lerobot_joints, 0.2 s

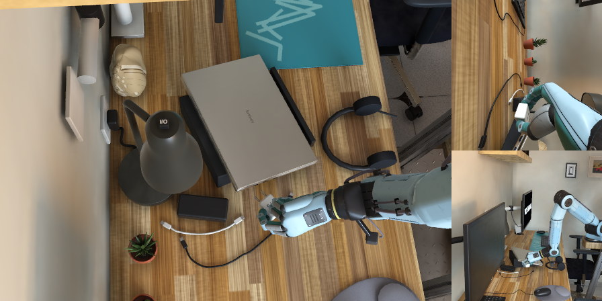R joints -46 54 -18 136 26 -61 -34, 711 80 76, 51 -50 -70, 78 62 12, 30, tips 16 23 124, 24 68 125, 6 69 125, -10 41 58, -21 40 53. Torso joints 642. Camera 861 385 1266, -5 -35 -94, -100 7 2
{"j1.pos": -45.7, "j2.pos": 53.6, "j3.pos": -18.3, "j4.pos": 136.4, "j5.pos": 25.9, "j6.pos": -60.7, "j7.pos": -34.0, "grip.pos": 32, "thumb_x.pos": 15.8, "thumb_y.pos": 22.9, "thumb_z.pos": 124.4, "index_x.pos": 23.6, "index_y.pos": 67.7, "index_z.pos": 125.2, "middle_x.pos": 6.0, "middle_y.pos": 68.6, "middle_z.pos": 124.9, "ring_x.pos": -9.6, "ring_y.pos": 40.8, "ring_z.pos": 58.2, "little_x.pos": -21.3, "little_y.pos": 40.1, "little_z.pos": 53.0, "t1.pos": 642.5}

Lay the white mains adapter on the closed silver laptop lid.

{"j1.pos": -43.5, "j2.pos": 48.6, "j3.pos": -20.6, "j4.pos": 140.8, "j5.pos": 25.5, "j6.pos": -63.5, "j7.pos": -31.9, "grip.pos": 16, "thumb_x.pos": 18.5, "thumb_y.pos": 51.0, "thumb_z.pos": 115.2, "index_x.pos": 21.8, "index_y.pos": 52.8, "index_z.pos": 121.0, "middle_x.pos": 5.9, "middle_y.pos": 54.4, "middle_z.pos": 119.8, "ring_x.pos": -9.7, "ring_y.pos": 41.2, "ring_z.pos": 57.1, "little_x.pos": -21.2, "little_y.pos": 40.8, "little_z.pos": 51.8, "t1.pos": 642.5}
